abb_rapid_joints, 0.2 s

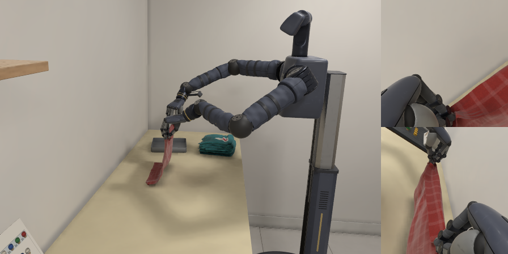R joints 91 37 -118 64 -24 41 102, 654 -179 251, 7 17 -98, 37 91 18, 0, tips 14 42 124, 22 47 124, 4 52 126, -13 47 122, -28 49 109. L joints 54 31 -67 97 12 -67 65, 650 107 250, 31 -1 -95, -95 3 -31, 0, tips 12 -40 123, 21 -44 123, 3 -50 126, -13 -47 122, -28 -49 110. Torso joints 848. Base. Camera 357 1784 726, 10 -96 -24, -99 -11 3
T_ROB_R: MoveAbsJ [91.3,36.9,-118.2,63.8,-24.1,40.6,102.4], vmax, fine, tool0;
T_ROB_R: g_MoveTo 0.0;
T_ROB_R: Set_thumb [13.9,42.1,124.5];
T_ROB_R: Set_index [21.6,46.9,124.5];
T_ROB_R: Set_middle [3.5,51.9,126.4];
T_ROB_R: Set_ring [-12.9,46.8,121.9];
T_ROB_R: Set_little [-27.9,49.2,109.1];
T_ROB_L: MoveAbsJ [54.4,31.2,-67.4,96.8,12.0,-66.5,64.9], vmax, fine, tool0;
T_ROB_L: g_MoveTo 0.0;
T_ROB_L: Set_thumb [12.5,-40.0,123.5];
T_ROB_L: Set_index [21.1,-43.9,123.4];
T_ROB_L: Set_middle [2.5,-50.3,126.4];
T_ROB_L: Set_ring [-12.7,-47.3,122.0];
T_ROB_L: Set_little [-27.9,-48.7,109.6];
Set_torso [847.8];
Set_base [0.0,0.0,0.0];

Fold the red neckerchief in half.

T_ROB_R: MoveAbsJ [90.4,39.6,-119.4,70.0,-25.5,37.1,101.6], vmax, fine, tool0;
T_ROB_R: g_MoveTo 0.5;
T_ROB_R: Set_thumb [18.6,72.5,109.9];
T_ROB_R: Set_index [19.3,30.9,117.2];
T_ROB_R: Set_middle [4.7,41.3,121.2];
T_ROB_R: Set_ring [-12.9,46.7,121.9];
T_ROB_R: Set_little [-27.9,49.6,109.0];
T_ROB_L: MoveAbsJ [51.5,32.5,-68.9,100.5,9.9,-68.9,68.2], vmax, fine, tool0;
T_ROB_L: Set_thumb [18.4,-67.1,110.7];
T_ROB_L: Set_index [18.8,-31.7,117.4];
T_ROB_L: Set_middle [4.8,-39.3,120.4];
T_ROB_L: Set_ring [-12.7,-48.0,121.9];
Set_base [-0.2,0.0,0.0];
